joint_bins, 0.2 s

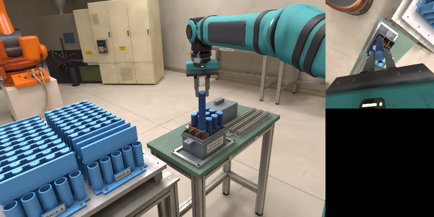R joints 46 -4 94 0 89 21, 444 -404 260, 0 0 -100, 93 38 0, 26. Camera 211 358 536, 43 -82 -38, -90 -44 -8

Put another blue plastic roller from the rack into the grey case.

128 127 134 128 123 128 0
